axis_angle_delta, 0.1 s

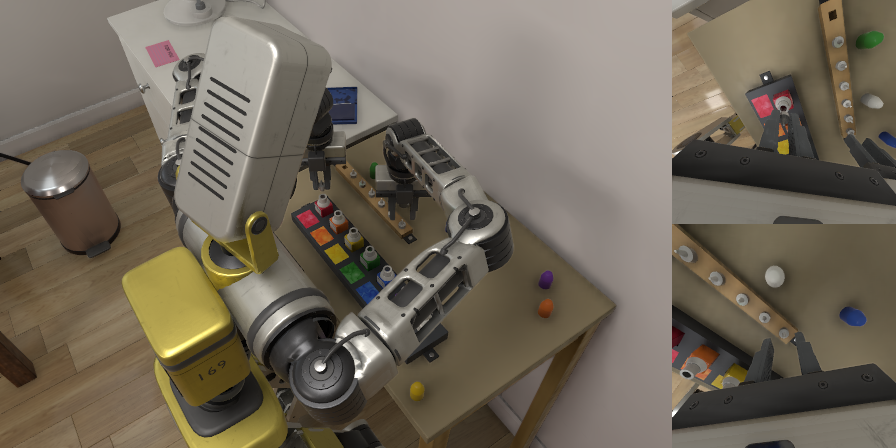R 422 93 59, 0 0 -100, 81 -59 0, 31. L 309 227 111, 0 0 -100, 82 -57 0, 13. Base. Camera -85 -517 962, 32 56 -76, 83 -55 -6

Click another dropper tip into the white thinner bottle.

right position: 0.0 0.0 -0.1; rotation: 0.43 -0.52 -0.74 0.3
left position: 0.0 -0.1 -0.6; rotation: -0.96 0.25 -0.13 0.2; gripper: 0.0
base: 0.0 0.0 0.0
